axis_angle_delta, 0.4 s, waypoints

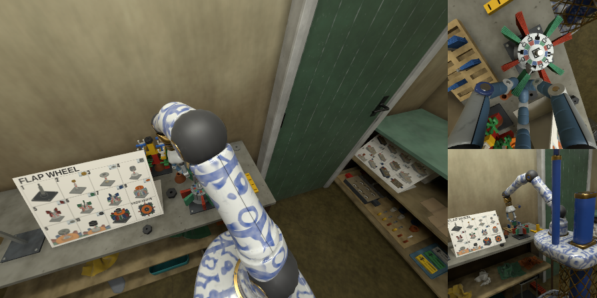R 488 145 151, -13 -16 -98, -55 83 -6, 9, tips 0 -16 146, 9 7 144, -8 7 144. Base. Camera 17 127 747, 67 -21 -72, -30 -96 0

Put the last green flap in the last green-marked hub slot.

position: 0.2 -0.1 -0.5; rotation: 0.21 0.52 -0.83 0.8; gripper: 0.0; thumb: 0.0 0.8 -0.4; index: -0.3 -0.4 -0.2; middle: 0.3 -0.6 -0.3
